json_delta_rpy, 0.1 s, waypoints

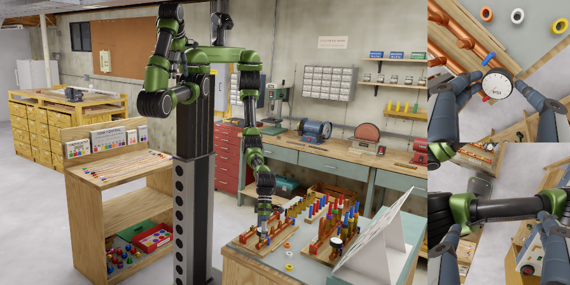R 144 -381 1643, 0 0 -100, 39 -92 0, 126, tips 0 -75 146, 12 74 147, -12 74 147. L 479 -199 979, -10 14 -98, 58 -79 -17, 55, tips 0 36 145, 12 -35 146, -12 -36 146. Base. Camera 1121 -1327 1733, -61 74 -27, 76 64 3

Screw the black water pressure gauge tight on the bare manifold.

{"right": {"position": {"x": 0.3, "y": -0.5, "z": -0.1}}, "left": {"position": {"x": -0.5, "y": 0.8, "z": -0.4}, "rotation": {"roll": 0.1, "pitch": 0.0, "yaw": -0.1}, "grip": 0.37, "thumb": {"thumb_x": 0.0, "thumb_y": -4.0, "thumb_z": 0.0}, "index": {"index_x": 0.0, "index_y": 4.0, "index_z": 0.0}, "middle": {"middle_x": 0.0, "middle_y": 5.0, "middle_z": 0.0}}, "base": {"forward": -0.1, "left": 0.4, "turn_left": 0.0}}
